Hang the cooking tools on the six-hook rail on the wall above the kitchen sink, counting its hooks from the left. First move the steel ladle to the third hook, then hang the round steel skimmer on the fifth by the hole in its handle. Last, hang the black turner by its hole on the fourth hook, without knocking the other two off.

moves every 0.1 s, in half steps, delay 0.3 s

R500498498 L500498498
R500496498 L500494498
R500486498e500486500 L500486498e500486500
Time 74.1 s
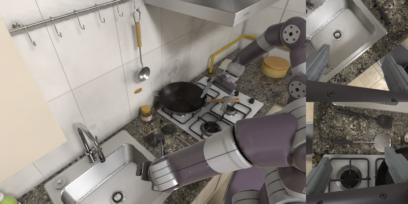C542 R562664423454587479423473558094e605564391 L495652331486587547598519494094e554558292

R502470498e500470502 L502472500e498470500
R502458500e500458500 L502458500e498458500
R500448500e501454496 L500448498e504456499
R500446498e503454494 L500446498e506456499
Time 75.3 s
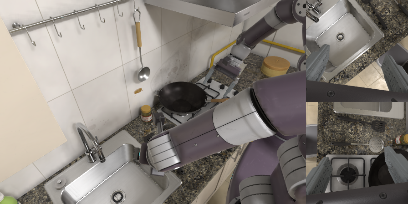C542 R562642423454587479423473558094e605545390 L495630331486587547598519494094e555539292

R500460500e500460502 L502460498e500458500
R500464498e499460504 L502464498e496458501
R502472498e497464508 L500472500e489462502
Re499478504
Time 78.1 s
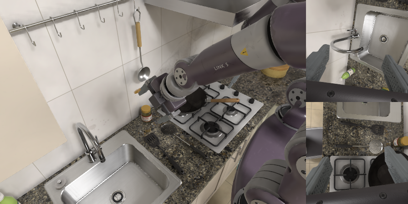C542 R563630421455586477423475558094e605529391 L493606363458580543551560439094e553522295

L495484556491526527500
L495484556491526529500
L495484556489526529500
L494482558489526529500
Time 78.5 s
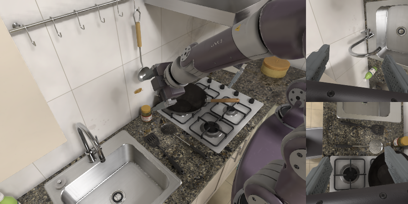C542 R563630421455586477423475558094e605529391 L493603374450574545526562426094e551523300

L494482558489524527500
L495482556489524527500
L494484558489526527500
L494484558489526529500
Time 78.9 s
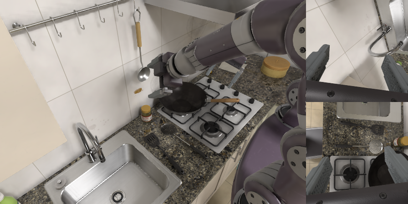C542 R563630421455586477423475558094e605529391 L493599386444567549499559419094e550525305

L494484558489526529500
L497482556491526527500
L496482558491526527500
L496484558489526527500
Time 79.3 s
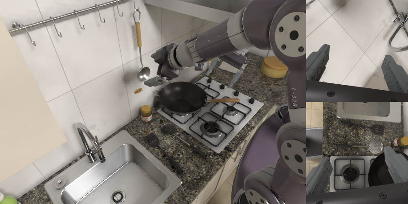C542 R563630421455586477423475558094e605529391 L493595397441560554473549417094e548527311

L496484558489526527500
L496484558489526527500
L496484558489526529500
L497484556489526527500
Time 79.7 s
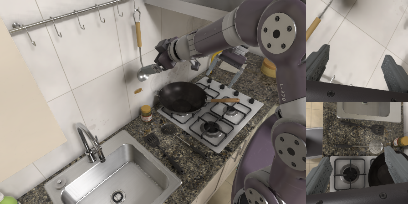C542 R563630421455586477423475558094e605529391 L493591408441552561449535421094e547529317

L497484556489526527500
L497484554492524525500
L496486548492520523500
L496490536493516517500
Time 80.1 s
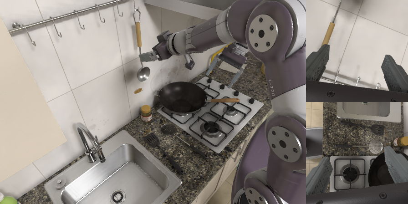C542 R563630421455586477423475558094e605529391 L493587420443546568430516431094e546532322

L496494526496512512500
L495496515
hold
hold
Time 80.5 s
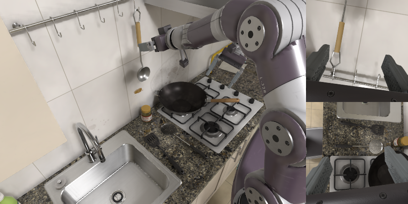C542 R563630421455586477423475558094e605529391 L493585428446541574420501440094e544534327

hold
hold
L495502505
L493504507
L490504509
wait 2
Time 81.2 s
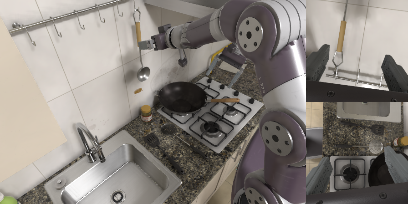C542 R563630421455586477423475558094e605529391 L493584429447541574419500442094e544535328

hold
R510508489
R529520474501500496500
R557540465500500488500
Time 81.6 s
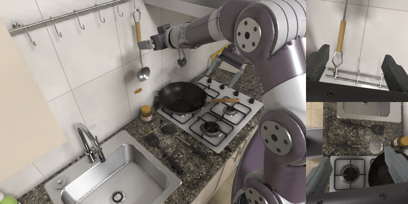C542 R563630421455586477423475558094e605529391 L493584430447540574419500442094e544535328

R577556464501500480500
R583564475501500472500
R583570491502500464500
R578572509507500461500
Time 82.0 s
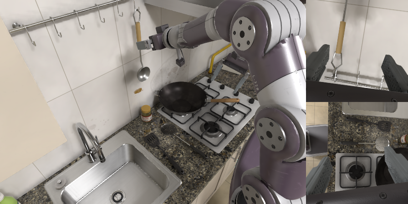C542 R571636417459589477421479558094e607529390 L492585431447541574419500442094e543535328

R574572520510498461500
R565566535520496467500
R557560546529494472500
R544548554534492481500 L501496494
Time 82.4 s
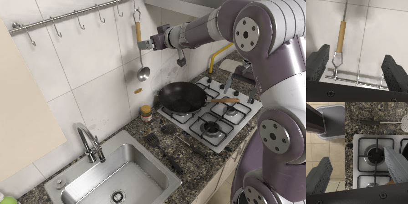C542 R589653417485597480418499557094e606534400 L492585430447541574419500442094e544535328

R527538557536490490500
R505524558538488500500
R485512556537486508500e500516500
R471500554536486514500e500512500 Le500498502
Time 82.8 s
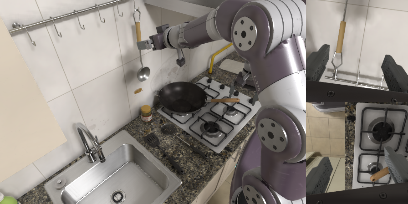C542 R598663427499600498416500554094e604539406 L492585431447541574419500442094e544535328

R461492550533486520500
R454486543529484521500
R453482537529484523500
R450474530526484525500
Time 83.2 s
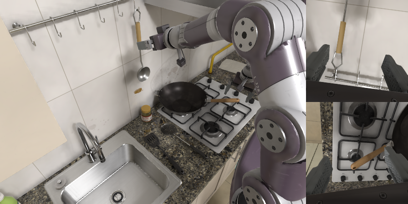C542 R595666438491597522412482543094e604542408 L492585431447541574419500442094e544535328

R447468524524484528500
R443464515521482530500
R442458509519482530500
R442454505517482531500
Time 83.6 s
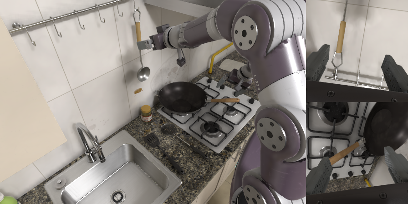C542 R585662446472588538412461528094e604543410 L492585431447541574419500442094e544535328

R441450500517482531500
R444448495517480531500
R445446491515480533500
R449444488513480533500
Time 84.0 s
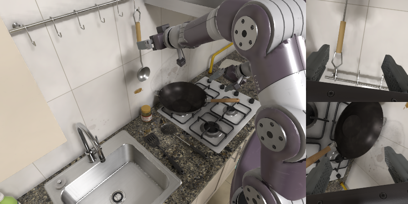C542 R573654448450575544421440511094e605543410 L492585431447541574419500442094e544535328

R452442484513480533500
R457438481513480533500
R461434477511478532500
R466432472509478532500
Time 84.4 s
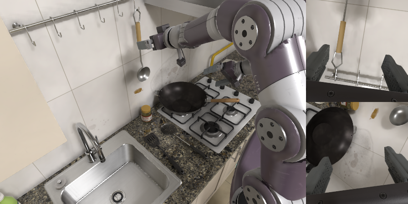C542 R561643447429557542435424494094e605542410 L492585431447541574419500442094e544535328

R469432466509478534500
R472430461509476534500
R474428459507476534500
R479426458507476532500
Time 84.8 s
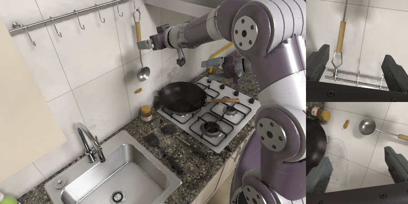C542 R554630442413536534456412480094e607541409 L492585431447541574419500442094e544535328

R481426458507478532500
R481426456507478532500
R481426456507476534500
R483430459507478532500
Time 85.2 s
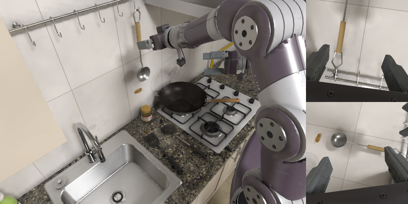C542 R549615434403514520481406471094e608540408 L492585431447541574419500442094e544535328

R484438463506480527500
R488452472505484521500
R493468481504490515500
R498484488
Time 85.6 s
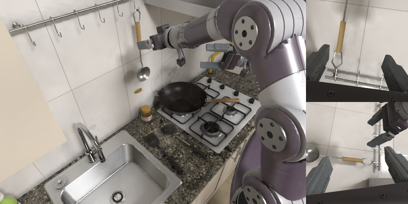C542 R545601426400492505506406466094e607540407 L492585431447541574419500442094e544535328

hold
R501496496
hold
L500500500502500500464
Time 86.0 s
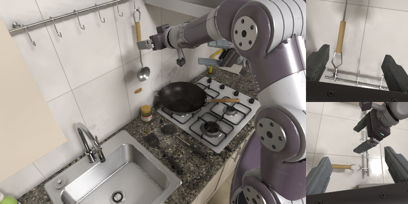C542 R543596423401483499516408465094e605539406 L492585431447541574419500442094e544535328

L495504517505498505500
L491510541511498510500
L487520569518496513500
L483526590523496518500
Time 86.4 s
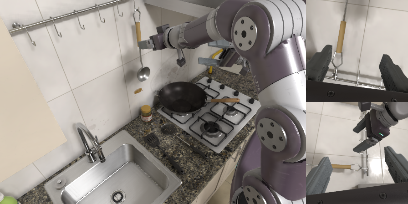C542 R543595423401483499516408465094e605539406 L492585431446540574419500441070e544535329

Re500500498 L481528600527494521500e485588593
L479526600527494521500
L479520590523496518500
R501498494 L475518577520498515500
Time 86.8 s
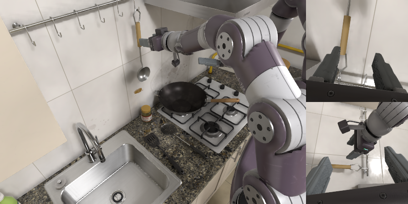C542 R543595423401483499516408465094e605539406 L487590450439522577422499438058e540551346

L469508564514500511500
L465506553507500505500
L469502538
L477500527
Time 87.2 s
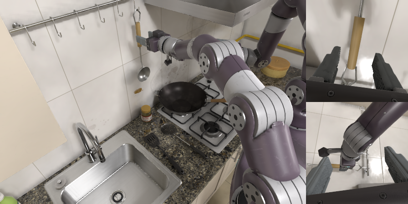C542 R543596424401483499516408465094e605539406 L483594467436506577423500436058e538566358

L488496514
hold
hold
L503498494500500500460
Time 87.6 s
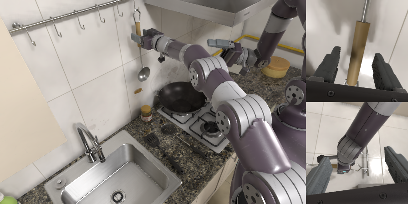C542 R543595423401483499516408465094e605539406 L476595476436504577423500436058e534582366

L501498494502500500460
L501498494500500500460
L499498494500500500478
L501498496
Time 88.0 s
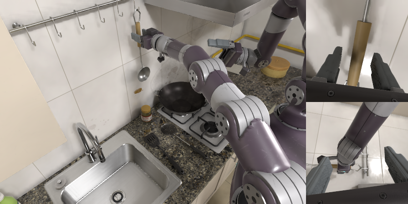C542 R543595423401483499516408464094e605539406 L477595476436504577423500436037e534583366

hold
hold
hold
hold
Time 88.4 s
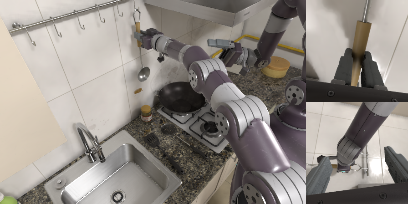C542 R543595423401483499516408465094e605539406 L476595476436503577423500436020e534583366

L501476494
L503456492
L515448480
L529458462
L534472443502498500500
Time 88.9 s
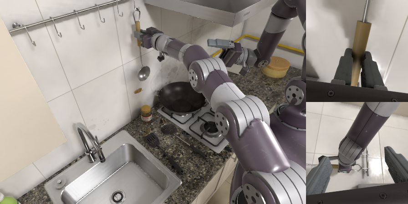C542 R543596424401483499516408465094e605539406 L476592476436504577423500436020e534582366

L526486427500496500500
L485496418500492500500
L441498415500488500500
Re500500500 L414498419500486500500e471470469
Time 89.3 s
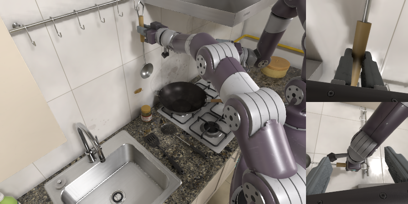C542 R543595423401483499516408465094e605539406 L482586468436503576423500436020e537569360

L408498418500484500500e469474468
L412498417502484500500e469480468
L414496417502484500500e469486468
L415494415500484500500e469488468
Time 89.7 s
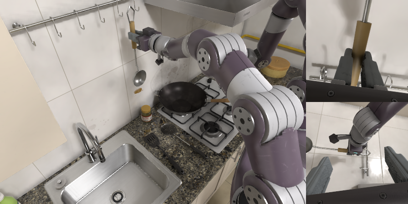C542 R543595423401483499516408464094e605539406 L470586451430504571429500430020e535559351

Re499502506 L416496417500484500500e468492470
L420498422500486500500e470494473
L428496431502488500500e471496477
L446498446500490500500e479498482
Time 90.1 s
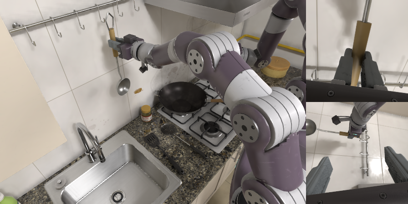C542 R543595423401483499516408464094e605539405 L450586432422504562438500422020e527555343

L465496464e486500489
L485498479500496500500e493502495
Le496502499
hold
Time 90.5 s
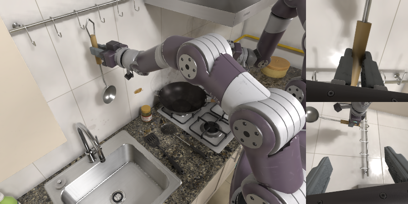C542 R543595423401483499516408464094e605539406 L439586422418504557443500418020e523554339

L502496498
hold
hold
L503496494
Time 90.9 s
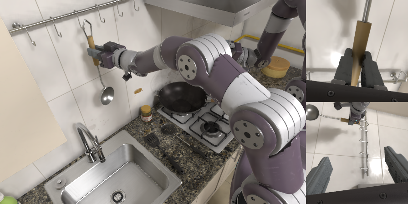C542 R543595423401483499516408464094e605539405 L437586421417504556444500417020e522554339

L505494493
L508494491
hold
L503496494
hold
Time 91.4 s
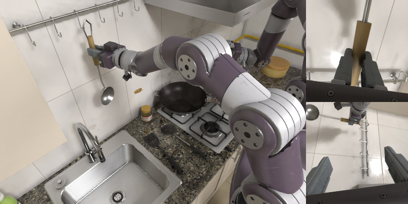C542 R543595423401483499516408465094e605539406 L438585421417504556444500417020e522554338

hold
L486498512
L471498528
L464502535
L464506535
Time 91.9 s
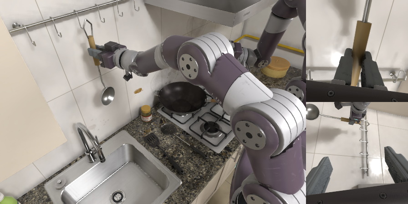C542 R543595423401483499516408464094e605539406 L438585420417504556444500417020e522554339

L478518521
L491530505
L501532496
L503528494
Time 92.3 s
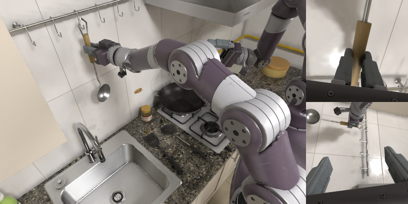C542 R543595423401483499516408465094e605539406 L431586427417504556444500417020e518560343

L503516494
L501506496
hold
hold
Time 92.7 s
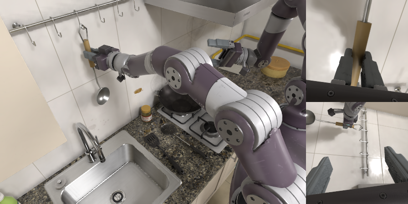C542 R543595423401483499516408464094e605539405 L430593429417504556444500417020e516565345

L501498496500500500524
hold
hold
hold
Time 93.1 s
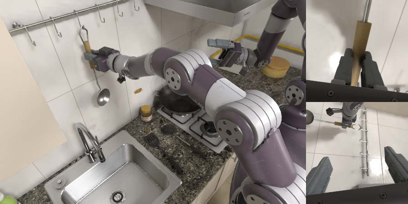C542 R543595423401483499516408465094e605539406 L430594429417504556444500417020e516566345

hold
hold
L505498495
L521498483497500495500
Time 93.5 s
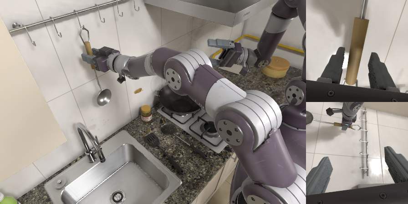C542 R543595423401483499516408464094e605539406 L430594429417504556444500417044e516566345

L539500470492500488500
L564506456487500480500
L582516449484500475500
L587534454482502477500
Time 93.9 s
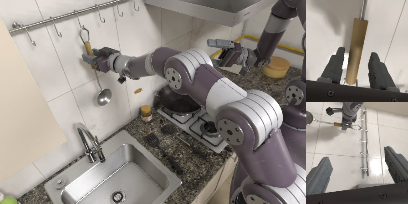C542 R543596424401483499516408465094e605539406 L431594428417505556444500417044e517564345

L585556463482502477500
L582574471483502479500
L581580477483502479500
L579580477483502479500
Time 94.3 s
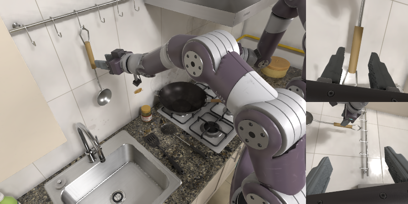C542 R543595423401483499516408464094e605539406 L447598419420523555443499418044e526551337

L581578475483502481500
L583580475483504481500
L583578477483504479500
L581580479483504479500
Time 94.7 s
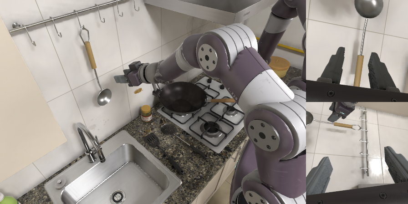C542 R543596424401483499516408465094e605540406 L463614414426541553442498419044e532548336

L579582479483504481500
L579580479483502481500
L579580479483502479500
L581580479483504479500
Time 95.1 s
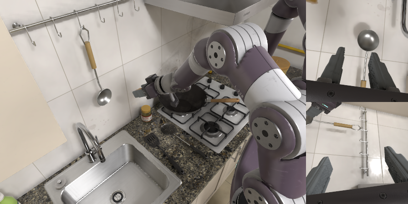C542 R543595423401483499516408464094e605539406 L483633409435559548439497421044e538550339

L581580479483504479500
L578580481483504479500
L578580481483504479500
L578580483483504479500
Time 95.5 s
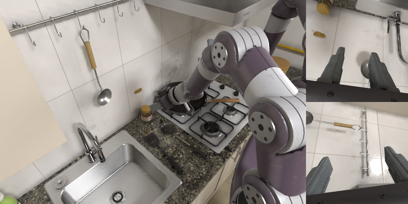C542 R543595424401483499516408465094e605539406 L497648406444571542437496422044e541552343

L576580482485504479500
L576582482483504479500
L576580482483504479500
L576580484483502479500
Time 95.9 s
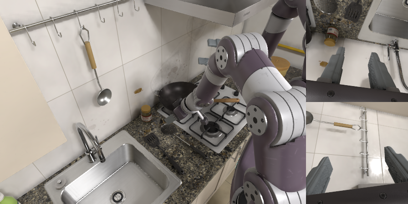C542 R543595423401483499516408465094e605539406 L513666403456583533435496424044e545559350

L578582485483504479500
L575580486484504477500
L575580488484504477500
L573578490485504479500
